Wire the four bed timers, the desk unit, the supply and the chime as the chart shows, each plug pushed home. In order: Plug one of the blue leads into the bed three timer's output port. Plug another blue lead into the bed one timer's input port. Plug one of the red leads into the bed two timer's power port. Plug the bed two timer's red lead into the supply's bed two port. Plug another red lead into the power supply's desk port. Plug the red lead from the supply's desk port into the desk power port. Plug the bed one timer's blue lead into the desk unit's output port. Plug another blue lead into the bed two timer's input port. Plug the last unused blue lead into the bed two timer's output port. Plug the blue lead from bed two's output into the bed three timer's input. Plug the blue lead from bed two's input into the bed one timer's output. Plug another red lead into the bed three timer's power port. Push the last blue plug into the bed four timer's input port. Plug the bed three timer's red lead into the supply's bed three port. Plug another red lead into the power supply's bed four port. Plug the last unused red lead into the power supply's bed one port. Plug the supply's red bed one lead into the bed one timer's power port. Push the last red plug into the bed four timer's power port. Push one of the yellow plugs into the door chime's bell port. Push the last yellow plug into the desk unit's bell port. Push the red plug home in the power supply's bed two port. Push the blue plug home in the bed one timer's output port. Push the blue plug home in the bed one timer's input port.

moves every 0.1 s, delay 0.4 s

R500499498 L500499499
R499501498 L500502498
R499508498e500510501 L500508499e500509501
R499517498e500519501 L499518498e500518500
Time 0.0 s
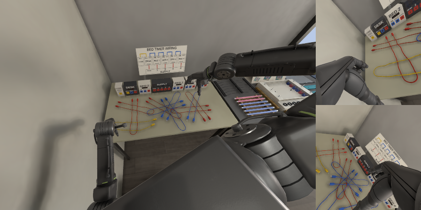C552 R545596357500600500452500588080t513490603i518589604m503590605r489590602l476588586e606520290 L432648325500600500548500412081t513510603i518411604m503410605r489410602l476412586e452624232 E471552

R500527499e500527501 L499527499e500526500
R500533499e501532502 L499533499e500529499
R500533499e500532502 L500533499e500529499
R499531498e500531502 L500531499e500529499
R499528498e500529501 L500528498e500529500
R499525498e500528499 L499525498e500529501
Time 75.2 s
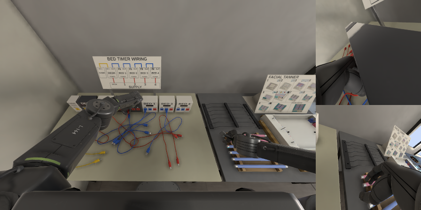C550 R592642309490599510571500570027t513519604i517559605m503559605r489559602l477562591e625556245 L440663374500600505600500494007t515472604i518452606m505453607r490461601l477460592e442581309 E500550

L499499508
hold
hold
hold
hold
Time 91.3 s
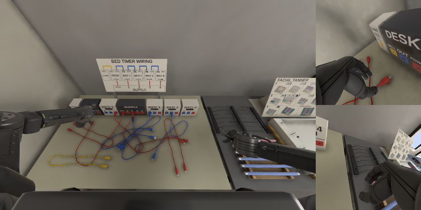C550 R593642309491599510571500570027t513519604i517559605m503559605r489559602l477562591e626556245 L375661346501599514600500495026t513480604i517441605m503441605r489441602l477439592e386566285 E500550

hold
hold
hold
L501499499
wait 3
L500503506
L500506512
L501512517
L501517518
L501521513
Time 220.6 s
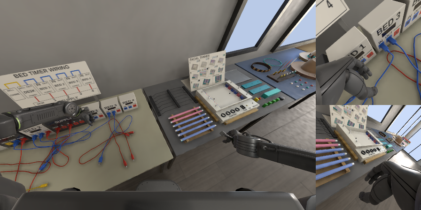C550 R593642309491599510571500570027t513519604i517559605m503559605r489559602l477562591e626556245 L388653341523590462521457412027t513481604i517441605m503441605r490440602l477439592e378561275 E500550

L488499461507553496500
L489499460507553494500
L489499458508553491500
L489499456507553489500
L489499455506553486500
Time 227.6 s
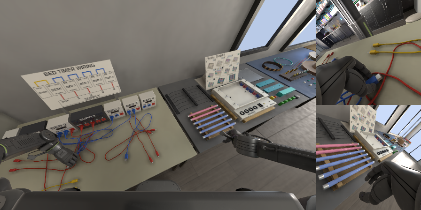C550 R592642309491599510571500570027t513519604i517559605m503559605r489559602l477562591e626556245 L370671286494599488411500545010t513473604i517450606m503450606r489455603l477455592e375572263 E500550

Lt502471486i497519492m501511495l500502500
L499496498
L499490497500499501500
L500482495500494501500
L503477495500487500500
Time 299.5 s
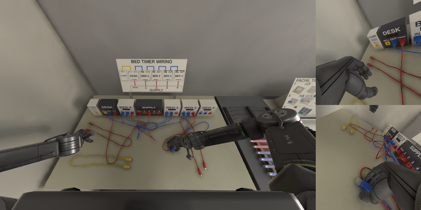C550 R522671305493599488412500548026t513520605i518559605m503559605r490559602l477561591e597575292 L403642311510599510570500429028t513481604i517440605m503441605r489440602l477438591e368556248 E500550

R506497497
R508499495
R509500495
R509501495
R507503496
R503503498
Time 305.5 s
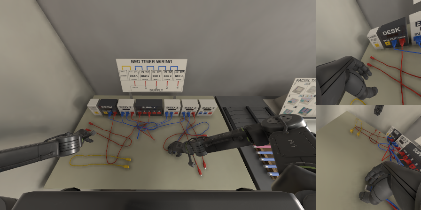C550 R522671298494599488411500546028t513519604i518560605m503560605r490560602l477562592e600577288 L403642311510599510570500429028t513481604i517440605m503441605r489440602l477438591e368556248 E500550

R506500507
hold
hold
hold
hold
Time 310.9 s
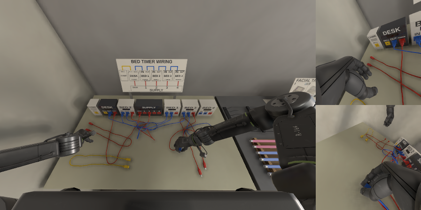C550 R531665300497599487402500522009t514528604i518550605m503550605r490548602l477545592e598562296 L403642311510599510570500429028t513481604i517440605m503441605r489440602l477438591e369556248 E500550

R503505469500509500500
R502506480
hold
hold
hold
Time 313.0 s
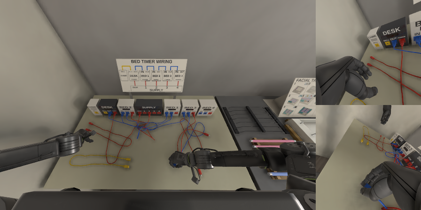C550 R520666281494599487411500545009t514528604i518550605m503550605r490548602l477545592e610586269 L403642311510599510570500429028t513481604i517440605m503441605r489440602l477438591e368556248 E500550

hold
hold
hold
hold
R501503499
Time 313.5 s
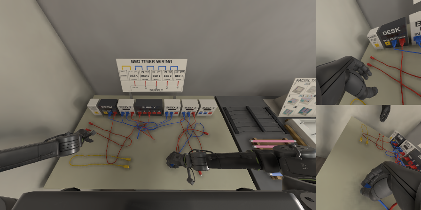C550 R517668281493599488412500548009t514528604i518550605m503550605r490548602l477545592e607591269 L403642311510599510570500429028t513481604i517440605m503441605r489440602l477438591e368556248 E500550

R501506499
R500509499
R500510499
hold
R501504499
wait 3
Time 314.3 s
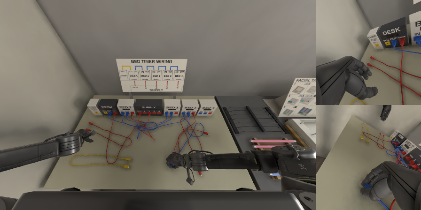C550 R517671281493599488412500548009t514528604i518550605m503550605r490548602l477545592e606592268 L403642311510599510570500429028t513481604i517440605m503441605r489440602l477438591e368556248 E500550

R500500499
hold
hold
Rt500510497i499494498m500496499r500499500
Rt500501500i500500501m500499500r500500501
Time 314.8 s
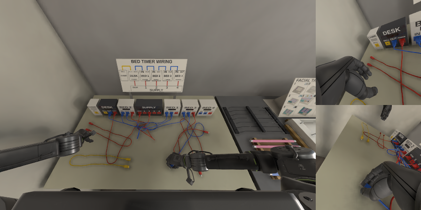C550 R517671281493599488412500548009t514528604i518550605m503550605r490548602l477545592e606592268 L403642311510599510570500429028t513481604i517440605m503441605r489440602l477438591e369556248 E500550

Rt500499500i500501500m500501500r500501500l500501500
Rt500499500i500502500m500502500r500502500l500502500
Rt500499499i500502499m500503499r500503499l500503500
Rt500498500i500503500m500503500r500504500l500504500
Rt500493500i500507500m500508500r500509500l500510500
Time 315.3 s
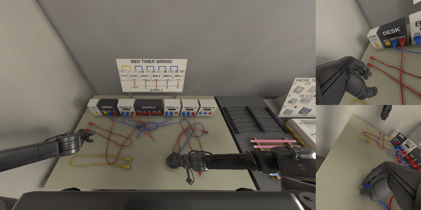C550 R517671281493599488412500548011t514527605i518551606m503550606r490549603l477545592e606592268 L403642311510599510570500429028t513481604i517440605m503441605r489440602l477438591e368556248 E500550

Rt499494500i500506500m500506500r500508500
Rm501504500l500508500
Rl500506500
hold
hold
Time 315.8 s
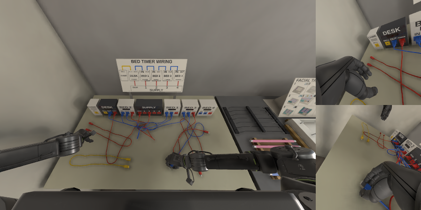C550 R517671281493599488412500548021t514522604i518556606m503557605r490556602l477553592e606593268 L403642311510599510570500429028t513481604i517440605m503441605r489440602l477438591e368556248 E500550

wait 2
R502499501500504500500
R504499503500507500500
R506499504500509500500
R507500504501510500500
R506501504501509500500
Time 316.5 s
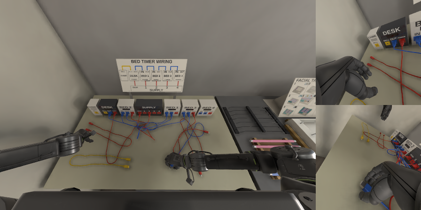C550 R517671281493599488412500548027t513519604i518559605m504559605r490559602l477561592e606593268 L403642311510599510570500429028t513481604i517440605m503441605r489440602l477438591e368556248 E500550

R505501503501507500500
R503501501500505500500
hold
hold
hold
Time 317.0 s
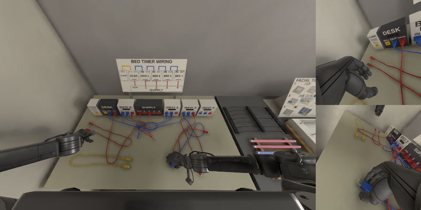C550 R519671283492599489418500557027t513519604i518559605m504559605r490559602l477561592e607593264 L403642311510599510570500429028t513481604i517440605m503441605r489440602l477438591e368556248 E500550

hold
Rt499505500i500495500m500495500r500495500l499495500
hold
Ri500495500m500495500r500495500
Rt500504500i500494500m500495500r500495500l500495500
Ri500495500m500495500r500495500l500495500
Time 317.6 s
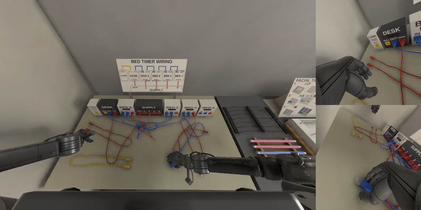C550 R519671283492599489420500561027t513519604i518559605m504559605r490559602l477561592e608594263 L403642311510599510570500429028t513481604i517440605m503441605r489440602l477438591e369556248 E500550

Rt500503500i500494500m500495500r500495500l500495500
Rt500499500i500499500m500497500r500495500l500495500
Rt501510497i499494498m500498499r500495500l500495500
Rt503522492i499489495m500496497
Rt504530487i499485494m500494497
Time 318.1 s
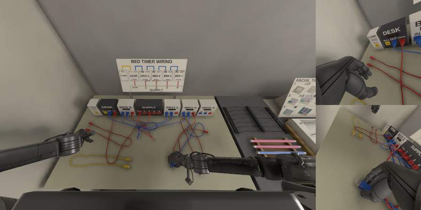C550 R519671283492599489420500561014t512525604i518552606m504552605r489552602l477553592e608594263 L403642311510599510570500429028t513481604i517440605m503441605r489440602l477438591e369556248 E500550

Rt503527488i499485494m500493497r501496498
Rt503527488i499483493m500492497r501495498
Rt503527488l500499500
Ri500482493m500491497r500497499
Rr500497499l500498500
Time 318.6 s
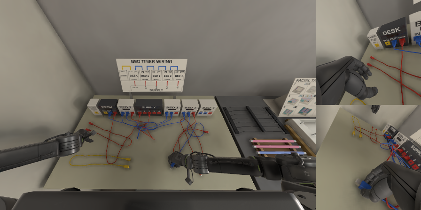C550 R519671283492599489420500561010t513527604i518550605m504551605r489546602l477547592e608594263 L403642311510599510570500429028t513481604i517440605m503441605r489440602l477438591e368556248 E500550

hold
R500497500499500498500t503528487i499481492m501491496
R499491500496501495500
R499480504494505492500
R501467510492510491500t502530486i491484493m501490496l500499500e498488520
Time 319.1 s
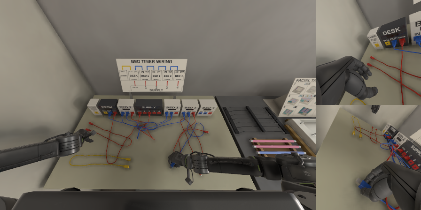C550 R519671283492599489420500561010t514528604i518551606m503550605r490545602l477546592e608594263 L403642311510599510570500429028t513481604i517440605m503441605r489440602l477438591e368556248 E500550

R505459524491520491500e500485520
R510455541491533492500e499485519
R516459554491543493500i499481492r500497499
R521467562491549494500
R525477562492551496500
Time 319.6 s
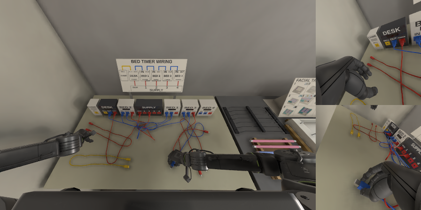C550 R519667285497599484423508564010t513527604i524549605m503550605r489546602l477545592e607592267 L403642311510599510570500429028t513481604i517440605m503441605r489440602l477438591e368556248 E500550

R528485560493551498500
R531492555495550499500
R534497550496550500500e497499506
R537500546498550500500e497500505
R540501544500551500500e498494509
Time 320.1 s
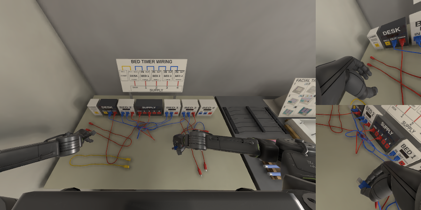C550 R525652304494596473468524592009t513528604i515551606m504550606r490541601l477544592e607588273 L403642311510599510570500429028t513481604i517440605m503441605r489440602l477438591e369556248 E500550

R542501541502552499500e498486515
R544501539503552497500e498478521
R547502538505551496500e496475524
R551505536505549494500e494476524
R555510533505546492500e491478524
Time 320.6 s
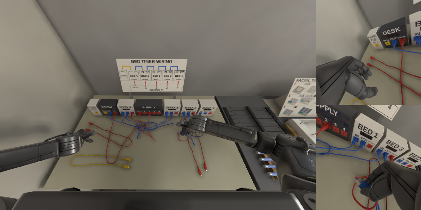C550 R538650324476594477532530590009t514528604i515551606m504550606r490541601l477544592e606587275 L403642311510599510570500429028t513481604i517440605m503441605r489440602l477438591e368556248 E500550

R558516531505543491500e488481524
R558520527505538489500e485484524
R556523524505532488500e481487525
R548521519504524487500e478490525
R536516514503517486500e476493523
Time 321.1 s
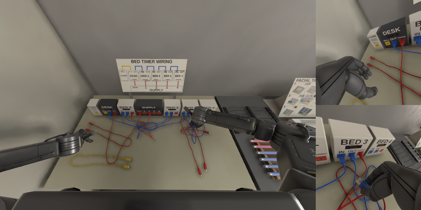C550 R556653339473596499583524550009t514528604i514551606m504549606r490541601l477544592e604579283 L403642311510599510570500429028t513481604i517440605m503441605r489440602l477438591e368556248 E500550

R523509508502511488500e479496519
R512504504
R505501501501502495500
hold
hold
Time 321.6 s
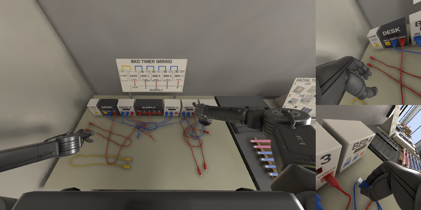C550 R577661349491599513599508512009t514528604i514551606m504549606r490541601l477544592e597573293 L403642311510599510570500429028t513481604i517440605m503441605r489440602l477438591e368556248 E500550

R500500499500500500500
hold
hold
hold
hold
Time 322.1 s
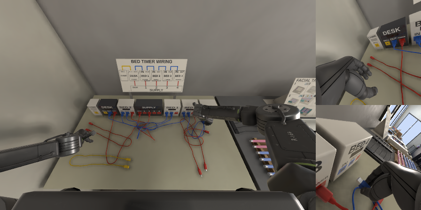C550 R580662350499599514600500507009t514528604i514551606m504549606r490541601l477544592e594573296 L403642311510599510570500429028t513481604i517440605m503441605r489440602l477438591e368556248 E500550

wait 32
R501500502500498500500
R501500506500496500500
R501500510500494500500
R501500512500493500500
R501500513500493500500
R501500513500493500500
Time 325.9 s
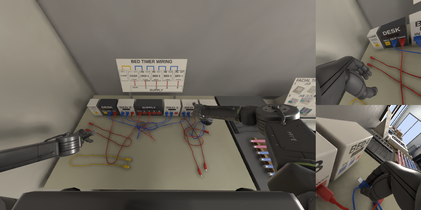C550 R580662351499599514600500508009t514528604i514551606m504549606r490541601l477544592e594573296 L403642311510599510570500429028t513481604i517440605m503441605r489440602l477438591e368556248 E500550

R501501510500494500500
R501501507
hold
R501500501501499500500
R500500500
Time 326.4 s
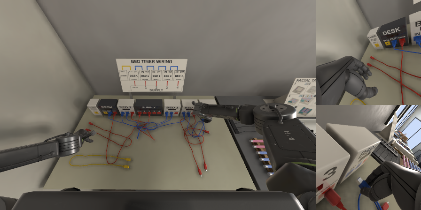C550 R580662356498599513599500517009t514528604i514551606m504549606r490541601l477544592e593573296 L403642311510599510570500429028t513481604i517440605m503441605r489440602l477438591e368556247 E500550

hold
hold
hold
hold
hold
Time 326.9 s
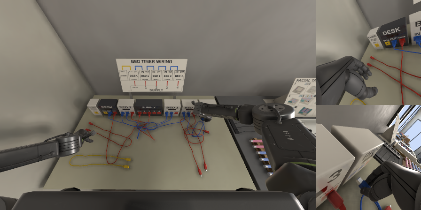C550 R580663357497599514598500520009t514528604i514551606m504549606r490541601l477544592e592574297 L403642311510599510570500429028t513481604i517440605m503441605r489440602l477438591e368556247 E500550

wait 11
R500499501499499495500
R499500503499499491500
R498500506499498490500
R498500508499499492500
R499500509
R500500508t501529487i502479492r501499500
R501500507500500499500
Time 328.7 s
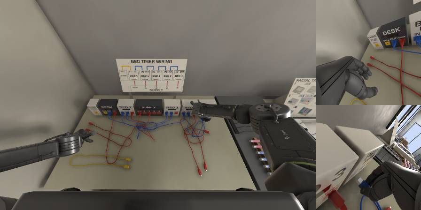C550 R580663358502599513598495520009t514528604i514551606m504549606r490541601l477544592e590574298 L403642311510599510570500429028t513481604i517440605m503441605r489440602l477438591e368556248 E500550

R501499505
R500499503t502530486m500490495l500499500
hold
hold
hold
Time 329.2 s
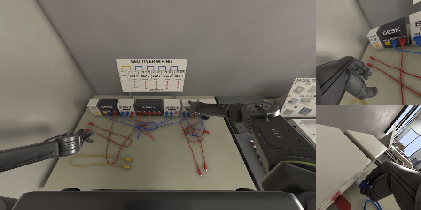C550 R580663361508599512597490521009t514528604i517551606m504550606r490541601l477544592e586576300 L403642311510599510570500429028t513481604i517440605m503441605r489440602l477438591e368556247 E500550

R501500499
R501501496
hold
R501501496
R501501500
R501500503
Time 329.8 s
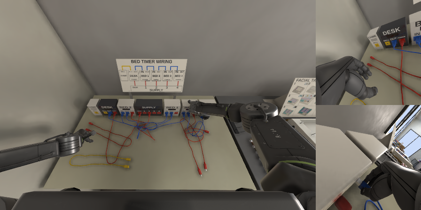C550 R580663362508599512597490522010t513527604i518550606m503550606r490542601l477543592e585576301 L403642311510599510570500429028t513481604i517440605m503441605r489440602l477438591e368556248 E500550

hold
hold
hold
hold
hold
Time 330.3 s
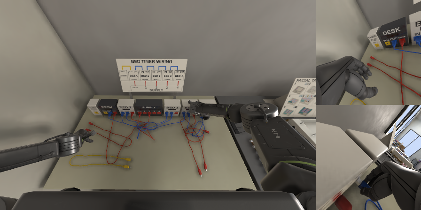C550 R580664361508599512597490521010t514527604i518550606m503549606r490542601l477543592e585576300 L403642311510599510570500429028t513481604i517440605m503441605r489440602l477438591e368556248 E500550

hold
R500500498
R500500495501500500500e502496500
R500500491502500501500
R500499487503500501500
R500499486503500501500
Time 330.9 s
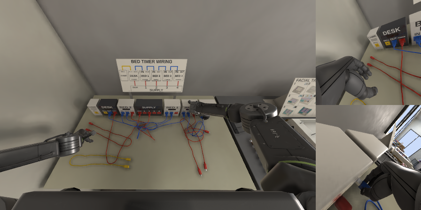C550 R580664362508599512597489521010t513527604i518550606m503550606r490542601l477543592e585577300 L403642311510599510570500429028t513481604i517440605m503441605r489440602l477438591e368556248 E500550

R501499488
R501499492502500500500
hold
hold
hold
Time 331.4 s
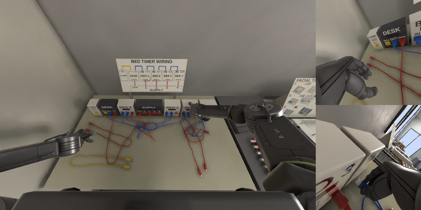C550 R580664358507599515597490521010t514527604i518550606m503549606r490542601l477543592e587575299 L403642311510599510570500429028t513481604i517440605m503441605r489440602l477438591e368556247 E500550

hold
hold
hold
hold
hold
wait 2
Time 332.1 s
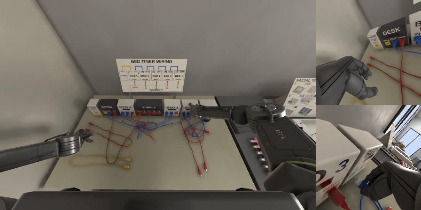C550 R580664357507598516597489521010t514527604i518550606m503549606r490542601l477543592e589575298 L403642311510599510570500429028t513481604i517440605m503441605r489440602l477438591e368556247 E500550

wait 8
R501499502496505500500
R501498504493510500500
R501497507493511500500
R500498509494509500500e479501510
R500498509e482498510
R500498508e485497509
R500498507
R501499506
hold
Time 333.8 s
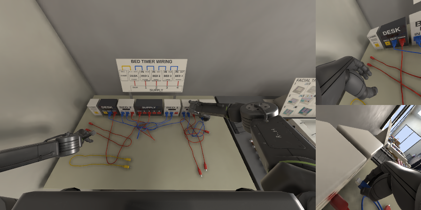C550 R580663359509599508599490512010t514527604i518550606m503549606r490542601l477543592e584576301 L403642311510599510570500429028t513481604i517440605m503441605r489440602l477438591e368556247 E500550

hold
hold
hold
R500500501501500500500t504535482i498477490m501488495r500498499l500499500
R500500502t505539478i498474488m501487494r500497499
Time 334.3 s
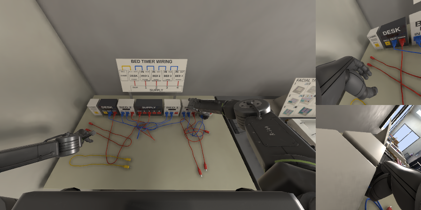C550 R580663362509599507599490510010t514527604i518550606m503549606r490542601l477543592e580575303 L403642311510599510570500429028t513481604i517440605m503441605r489440602l477438591e369556247 E500550

R500499504502500500500t505539477i498474487
R500499505503500500500t505540477i497473487m501486493
R500499507
R500499509
R500499510
R500500510
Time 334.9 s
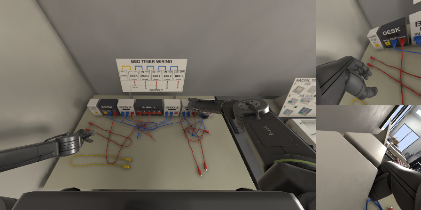C550 R580663363509599508599490510009t514528604i518550607m503549606r490541601l477542592e580576303 L403642311510599510570500429028t513481604i517440605m503441605r489440602l477438591e368556248 E500550

hold
hold
hold
hold
hold
